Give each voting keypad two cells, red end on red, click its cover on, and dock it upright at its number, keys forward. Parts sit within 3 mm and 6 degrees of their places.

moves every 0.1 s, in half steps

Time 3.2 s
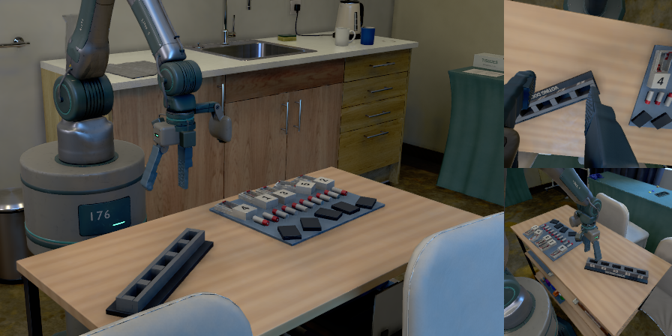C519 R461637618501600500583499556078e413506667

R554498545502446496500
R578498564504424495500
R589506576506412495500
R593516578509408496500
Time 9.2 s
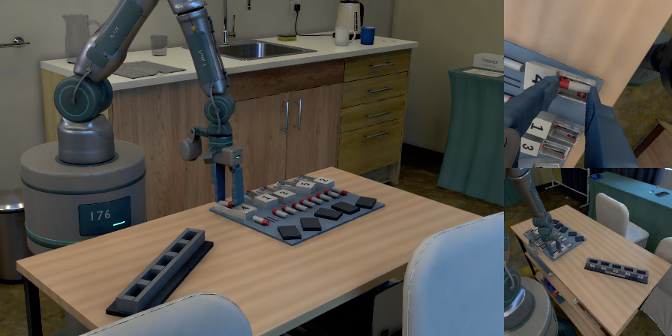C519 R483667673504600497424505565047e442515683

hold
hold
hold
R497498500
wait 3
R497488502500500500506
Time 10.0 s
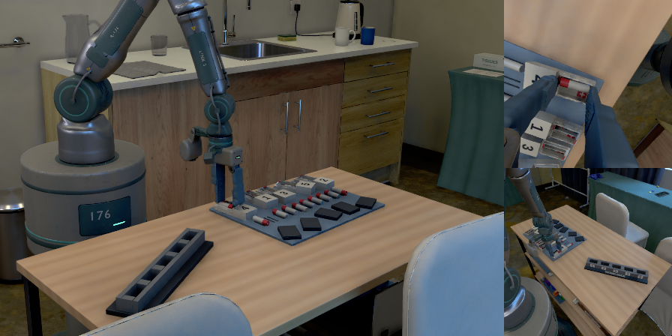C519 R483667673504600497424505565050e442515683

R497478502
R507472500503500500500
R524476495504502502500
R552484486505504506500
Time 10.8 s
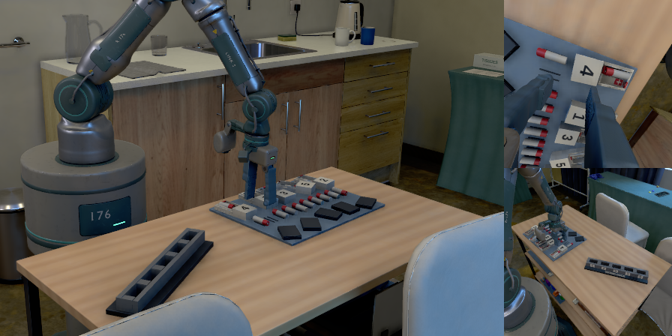C519 R505662667493600506427491568056e450522679

R578500481509506508500
R558500484506504505500
R537500490504502502500
R515500496
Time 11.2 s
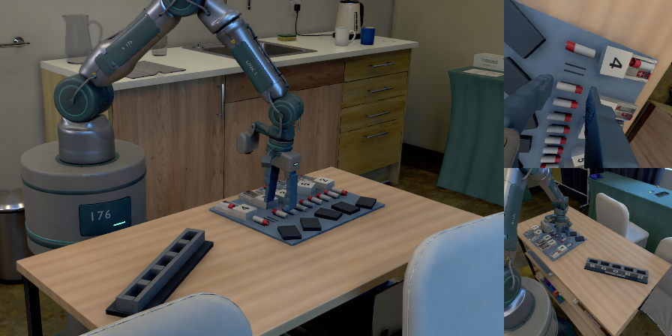C519 R516663664489599511430485569056e458530675

R504502499
hold
hold
hold
R497508500
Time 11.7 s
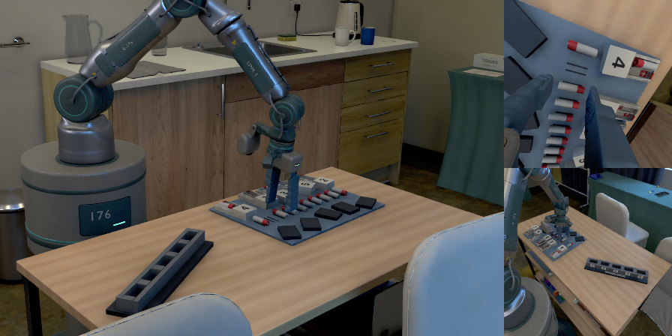C519 R517663664490599511430485569056e459531675

R497518500502502499500
R497524500
R498522501
R498514501
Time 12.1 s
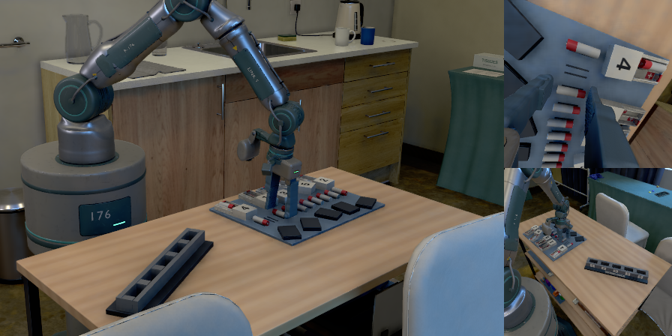C519 R517668664490599512430485570056e461533674

R500504500
hold
R497498500499500498489
hold
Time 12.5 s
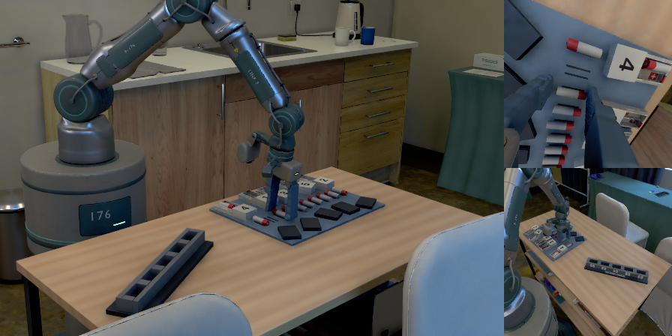C519 R517669664490599512430485570056e461534674

hold
hold
hold
hold
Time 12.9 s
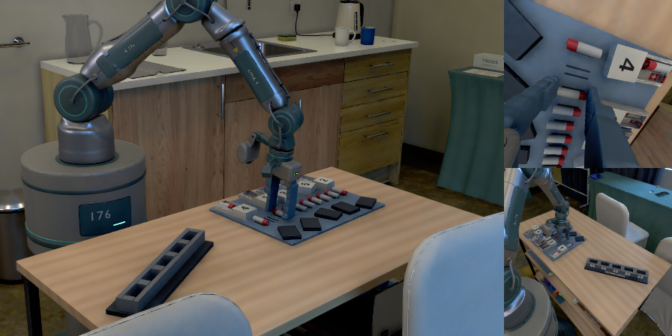C519 R517669664491599511430485570048e461534674

R486476505499498498497
R470456510496498498500
R444444515492496493500
R421452521490496490500
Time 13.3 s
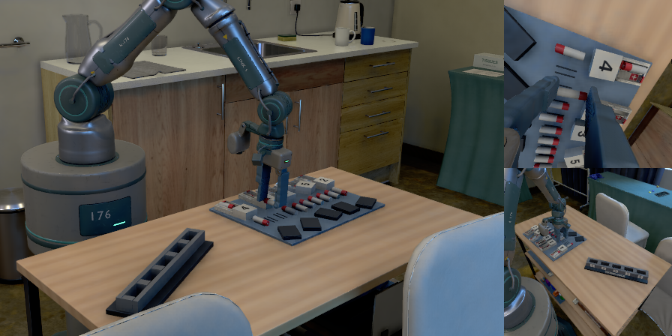C519 R509661666494600507428490569048e455526677

R409472525490494490500
R410494527490494490500
R414512525490496490500
R420516523493496490500
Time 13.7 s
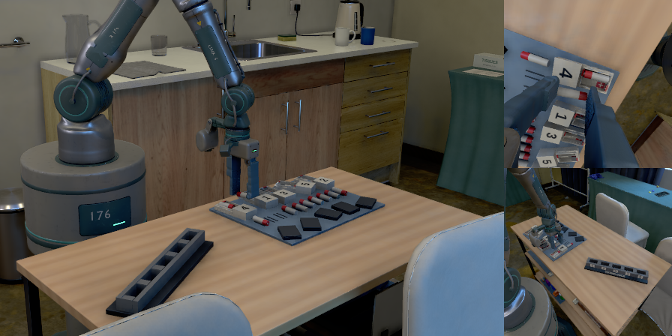C519 R491661671502600500426501567048e442515682

R438512517495496494500
R460506510496496495500
R481504504
R492504503498500501500
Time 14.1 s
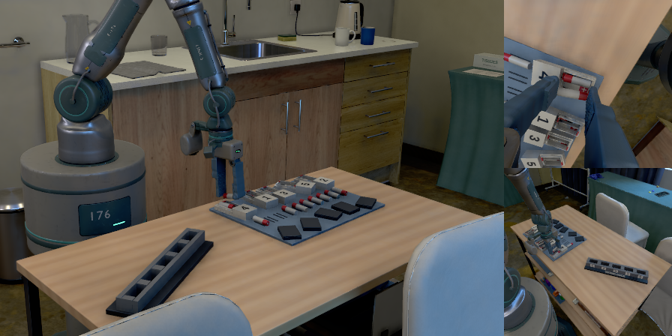C519 R484663673505600498424505565048e439513684

hold
hold
hold
R498504501
R498510504
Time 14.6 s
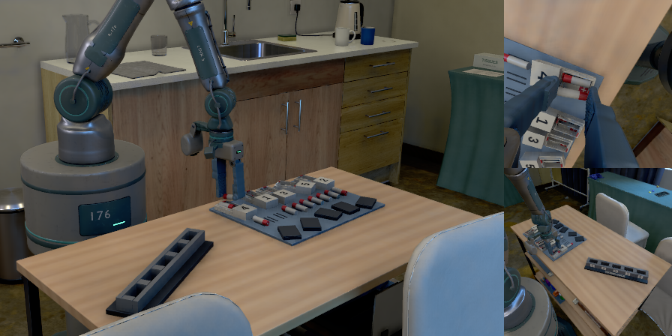C519 R484663673504600497424505565048e440514684

R498512504
R498510501
R497508500
R497506500500502500503
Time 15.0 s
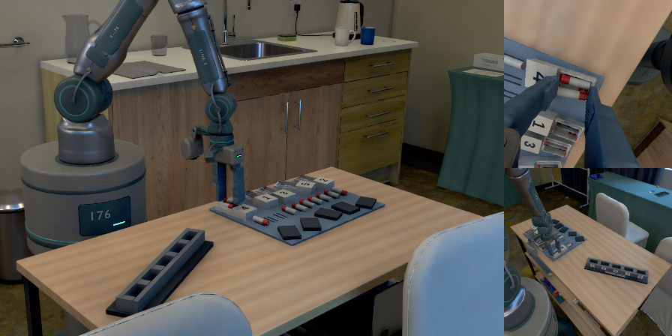C519 R484666674504600497424505565048e442515684

hold
R498500501
hold
hold
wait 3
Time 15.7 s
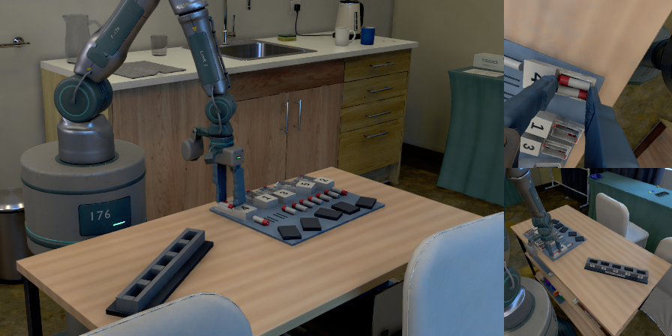C519 R484667674504600497425505566051e443516684

R497482500500500500504
R499470498
R507474490499500498500
R519488478498500497500
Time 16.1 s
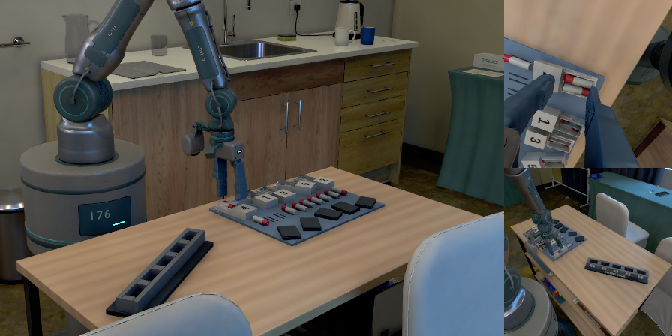C519 R485663672504600497425505566055e440514684

R526500471
R524506472498498497500
R514512482
R504518495
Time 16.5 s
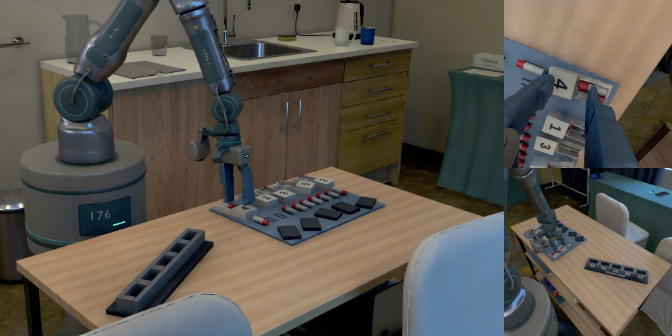C519 R490665668506600496424507565055e442516681

R498522501
R497526502
R497530502
R497528502
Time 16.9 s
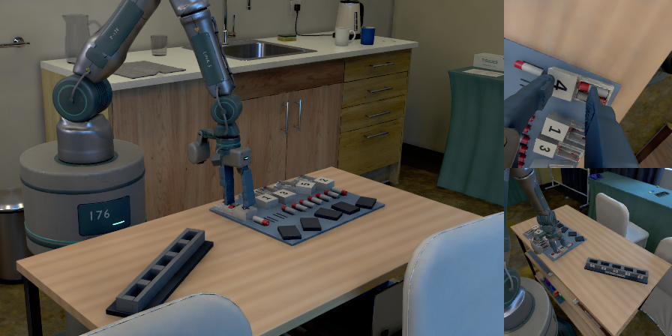C519 R490666668507600495425508565055e444517681

R497530502
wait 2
R497534502
R497536502
R497538502
hold
R497538502
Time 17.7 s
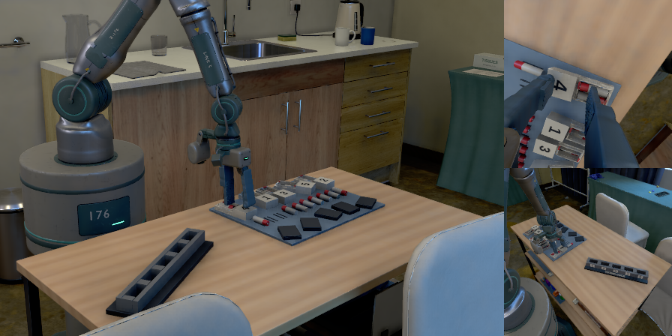C519 R490666668507600495425508565055e445517681

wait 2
R497524502
R497510502
R497498502
R498486501
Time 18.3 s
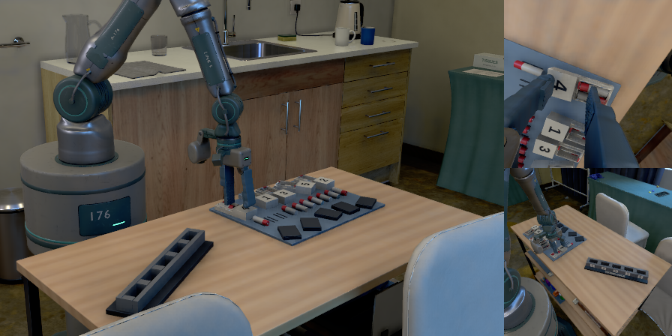C519 R490666668506600495425507565055e444517681

R509476496500494500500
R525472486501486502500
R554476472504472505500
R578480461505460506500
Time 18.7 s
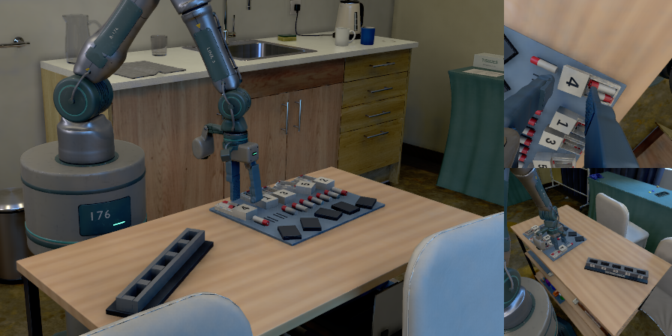C519 R496662665504600497418505557055e444517680

R592486453505454506500
R592494453503454508500
R592500453503454508500
R591504455503454508500
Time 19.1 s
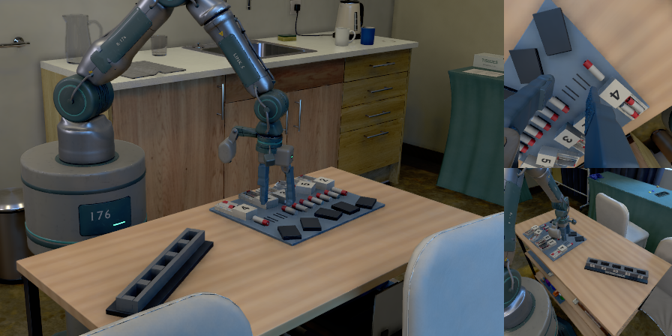C519 R515660655498600501404498527055e454526674

R590510453500454507500
R584516455499458506500
R562514466500468503500
R537508480498480501500
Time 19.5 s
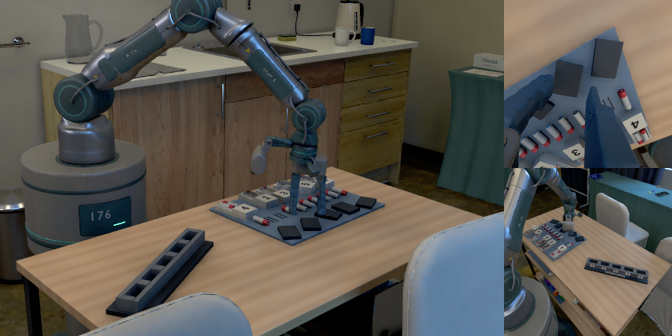C519 R532664646492600501400492498055e465540669

R516504491
R504504499499498498500
hold
hold
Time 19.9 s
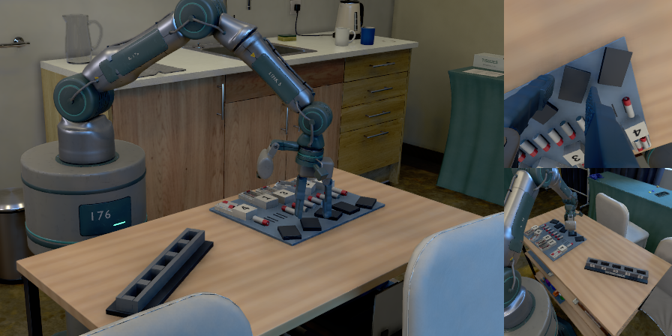C519 R535665645492600500401492494055e467543669

hold
R497506500
R497516500
R497524500
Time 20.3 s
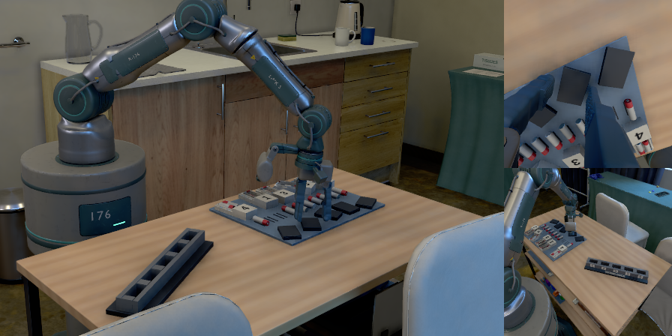C519 R535667645492600500400492494055e468543669

R498522501
R498514501
R498506501
hold
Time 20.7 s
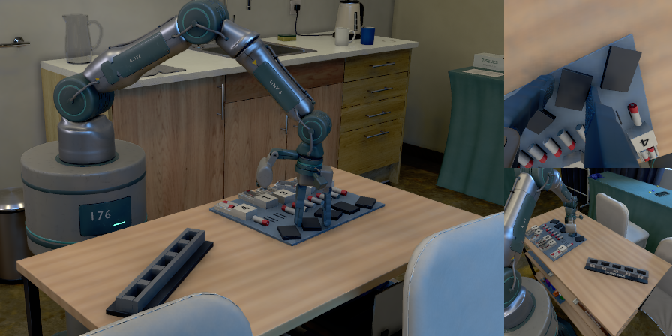C519 R535670645492600500400492494055e469545668

hold
R497496500500500500485
hold
hold
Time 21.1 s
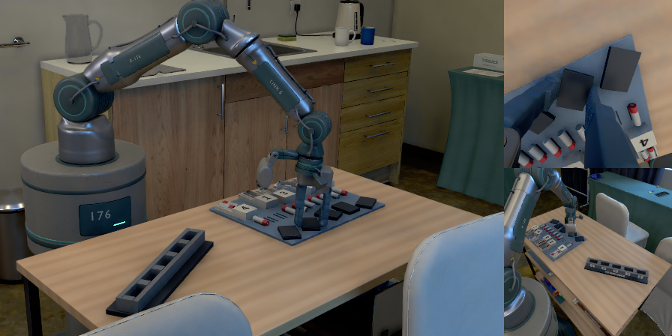C519 R535670645492600500400492494045e469546668

hold
hold
R498498501500500500494
hold
hold
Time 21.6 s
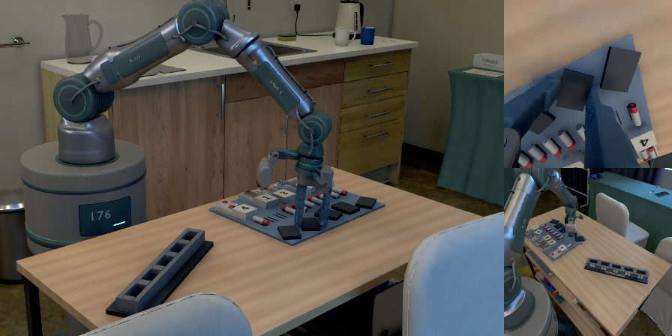C519 R535670645492600500401492494045e469546668

R488474507499514498500
R476452515499532498500
R458438527500560500500
R440446537501586502500
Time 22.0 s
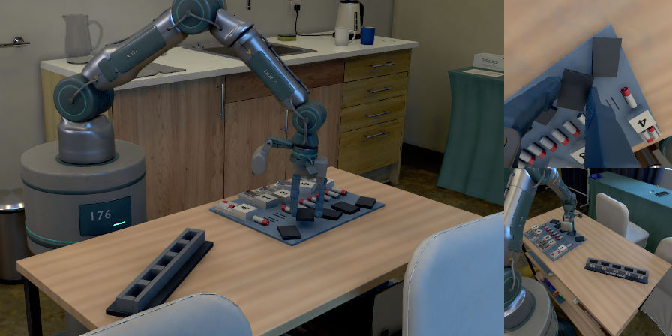C519 R532664647493600500401493510045e464538670

R432466543501600502500
R432486546501602502500
R434498545501602502500
R434498545503602500500
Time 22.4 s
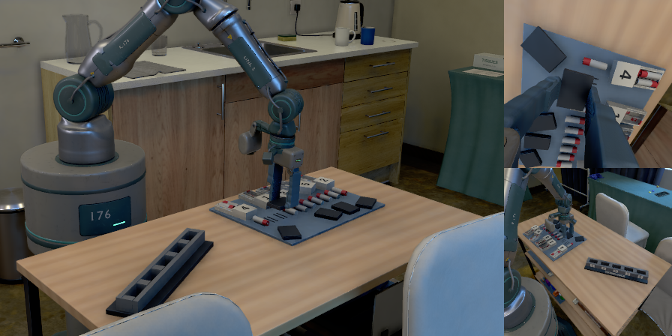C519 R517659657495600506438492578045e455527673

R432496543502602499500
R432496543500602500500
R435500543501602502500
R435504543503600500500
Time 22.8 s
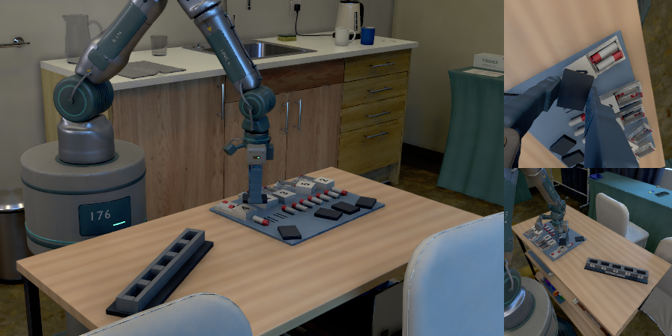C519 R504659666501600508507492599045e447519677

R440508537502592499500
R447510532500580500500
R462510523500556500500
R476508515500534500500
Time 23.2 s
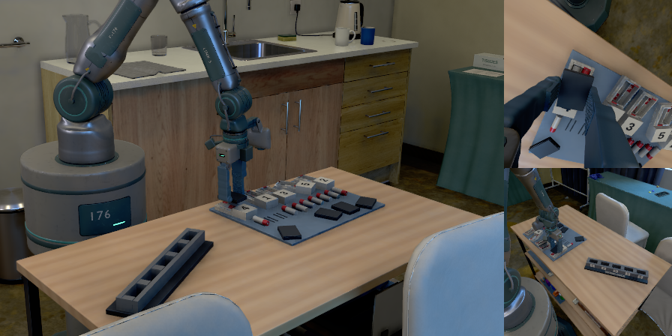C519 R493662672507600507559491580045e442515680

R488506507500516500500
R494504502
R498502501
R500502500500500500500
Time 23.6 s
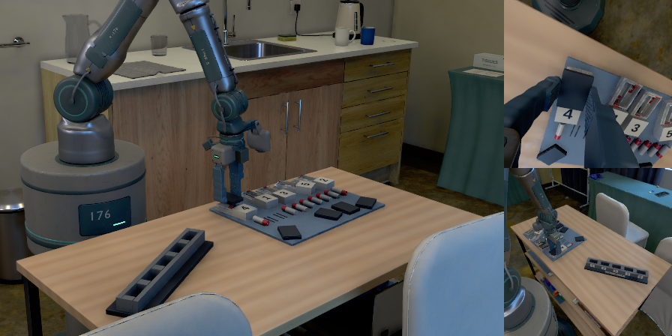C519 R492663673507600507565491575045e442516681

hold
hold
hold
R497502502
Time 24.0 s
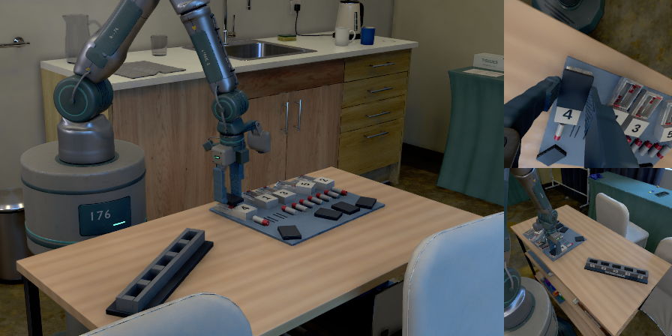C519 R492663673507600507565491575045e443516681

R495508504500500497500
R495512504
R497512500
R499514498
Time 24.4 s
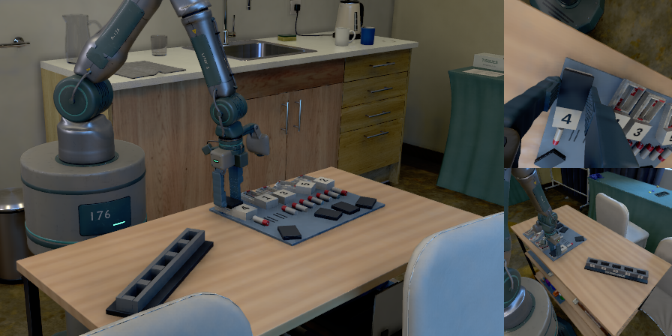C519 R492666673508599507565490575045e444517680

R500514500
R498516501
R498522501
R498522501
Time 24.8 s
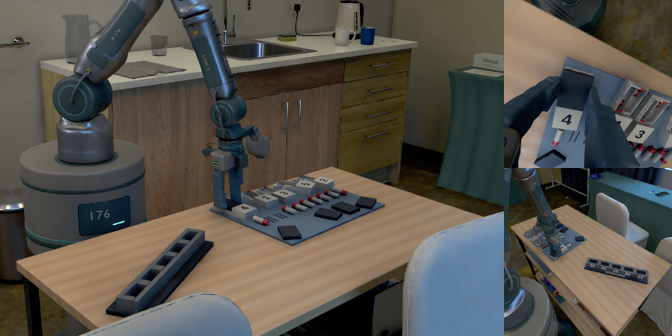C519 R492667673508600505565491575045e446518680

hold
hold
R498508501
R498498501502500499510
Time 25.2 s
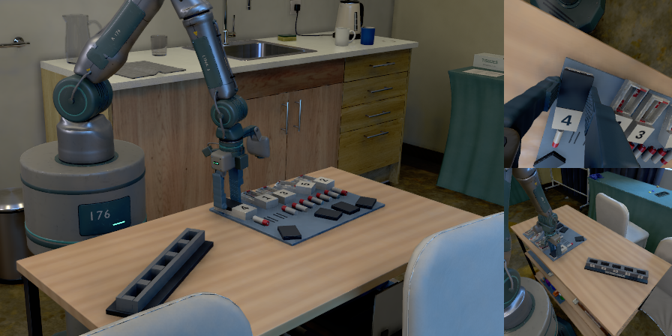C519 R492667673507600507565490575045e446518680

R498496501499502498508
hold
hold
R498496501502500499500
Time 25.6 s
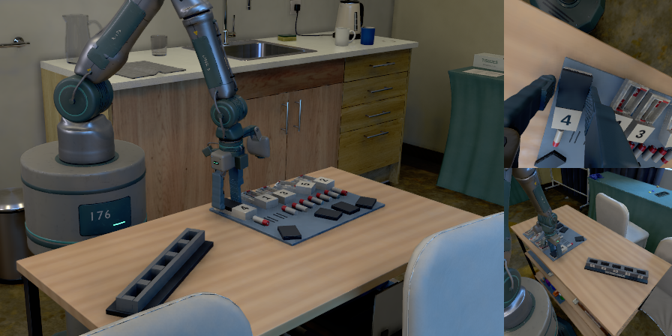C519 R492667673508600506566490575053e445518680

R501496502501500494500
R506496501496502488500
R509496496489506478500
R512498493481508472500
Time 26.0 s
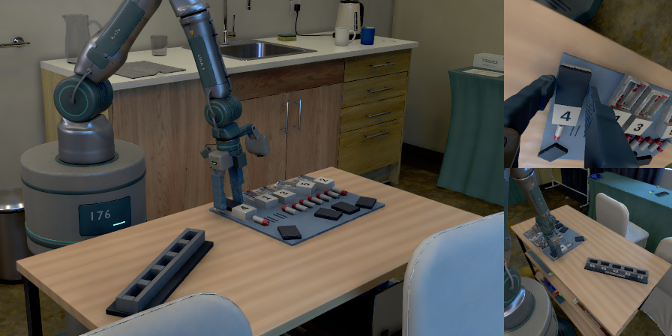C519 R494667673519598501566487574053e444517681

R513498490477508470500
R514496489474508469500
R515496486471504472500
R512498486466502475500
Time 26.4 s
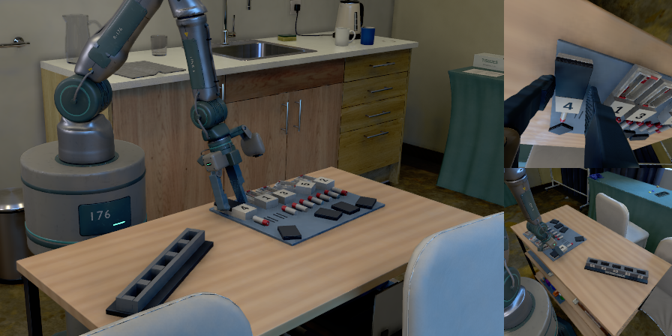C519 R497667670538591482567487573053e445517686

R509502486461500482500
R508504487458498487500
R506504488467498492500
R504500492476498495491
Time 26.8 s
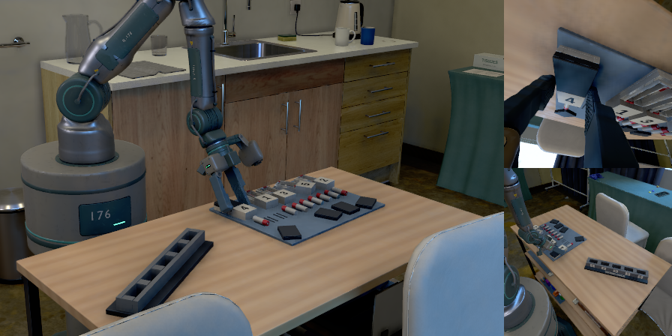C519 R499668668545580461565501576053e452522693

hold
hold
R497498500
hold
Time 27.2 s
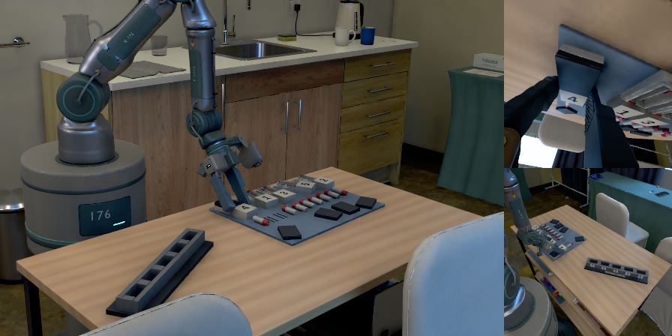C519 R499668668546578458565503576046e454523695

hold
R497490500500500500497
R496480498
R492460489509504498500
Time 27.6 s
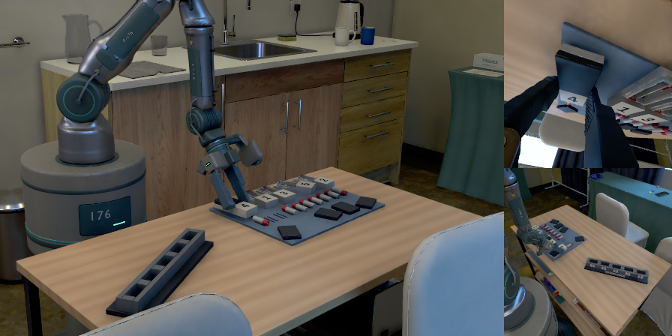C519 R499666667546579458565502576046e452522695

R485444474518506497500
R474436445524504502500
R466436421527500510500
R461438407525498514500
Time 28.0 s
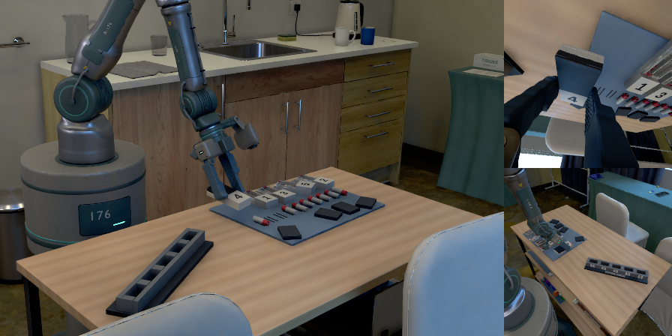C519 R494653654542586472567491574046e434510684

R459442406521494514500
R459458408519490516500
R458474407520488520500
R457492405522484523500
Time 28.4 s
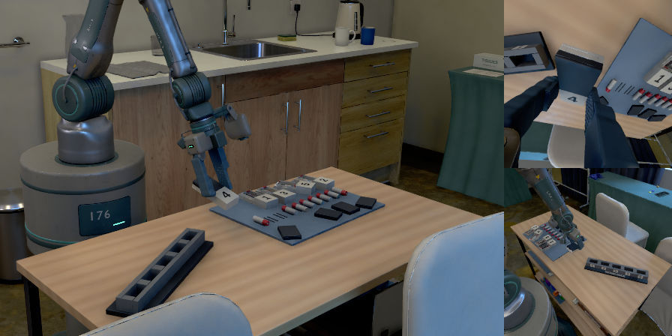C519 R486645635532594488562488577046e420506674

R454500405523480528500
R455502406523478530500
R455500406521474534500
R454500405519472538500
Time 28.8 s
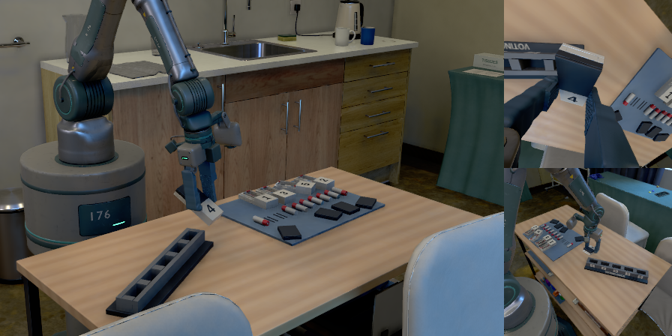C519 R476645615511599508551487585046e422511659

R454500405518470541500
R454500405516470545500
R453498403514470549500
R454496402514472552500
